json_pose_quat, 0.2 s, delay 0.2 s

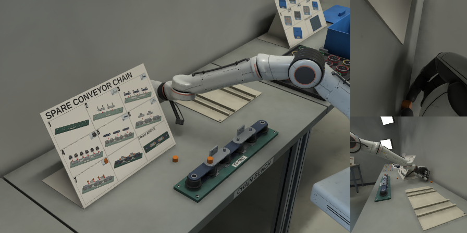R 829 473 8, 73 -30 -61, 38 92 1, 3, tips 24 47 154, 26 82 156, 9 62 94, -14 58 84, -30 58 75. Base. Camera -556 1233 968, 70 -47 -54, -54 -84 3
{"arm": {"position": [0.829, 0.473, 0.008], "rotation": [0.432, 0.177, 0.880, -0.082], "gripper": 0.003, "thumb": [0.024, 0.047, 0.154], "index": [0.026, 0.082, 0.156], "middle": [0.009, 0.062, 0.094], "ring": [-0.014, 0.058, 0.084], "little": [-0.030, 0.058, 0.075]}, "base": [0.000, 0.000, 0.000]}

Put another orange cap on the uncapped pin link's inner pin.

{"arm": {"position": [0.819, 0.469, 0.034], "rotation": [0.394, 0.192, 0.895, -0.079], "gripper": 0.000, "thumb": [0.025, 0.055, 0.150], "index": [0.028, 0.073, 0.152], "middle": [0.009, 0.063, 0.090], "ring": [-0.014, 0.059, 0.080], "little": [-0.030, 0.059, 0.072]}}
